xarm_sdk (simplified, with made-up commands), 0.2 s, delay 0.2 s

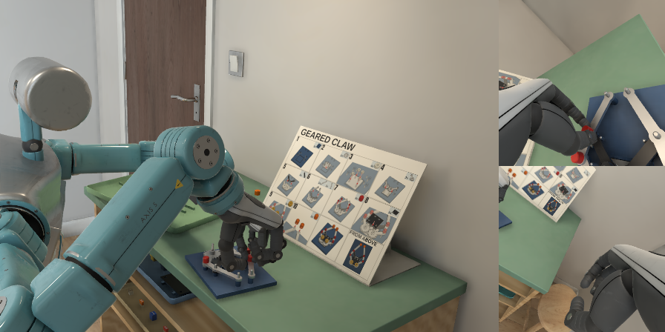R 490 -392 208, 0 0 -100, 99 15 0, 8, tips 18 30 107, 18 63 108, 6 43 74. L 603 -55 44, 0 0 -100, -74 67 0, 0, tips 16 -36 124, 16 -58 125, 7 -45 63. Base. Camera 272 -1008 574, 30 90 -30, 95 -30 5
right.set_servo_cartesian([490.1, -391.7, 207.5, 179.8, 0.1, 98.5])
right.set_gripper_position(70)
right.move_thumb(17.7, 30.4, 106.6)
right.move_index(17.7, 63.3, 108.0)
right.move_middle(6.4, 43.2, 73.7)
left.set_servo_cartesian([603.4, -55.5, 44.1, -179.9, 0.1, -131.9])
left.set_gripper_position(2)
left.move_thumb(16.0, -36.4, 124.0)
left.move_index(15.9, -57.8, 125.1)
left.move_middle(6.9, -45.4, 63.2)
base.move(0.0, 0.0, 0.0)

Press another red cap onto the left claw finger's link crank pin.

right.set_servo_cartesian([490.2, -391.9, 207.8, 179.8, 0.1, 98.5])
right.move_thumb(17.7, 29.7, 106.7)
right.move_index(17.7, 63.2, 107.9)
right.move_middle(6.4, 43.3, 73.9)
left.set_servo_cartesian([603.6, -55.4, 43.2, -180.1, 0.1, -131.9])
left.set_gripper_position(0)
left.move_thumb(18.9, -59.6, 114.2)
left.move_index(20.1, -35.3, 115.3)
left.move_middle(6.8, -45.3, 63.5)
base.move(0.0, 0.1, 0.0)
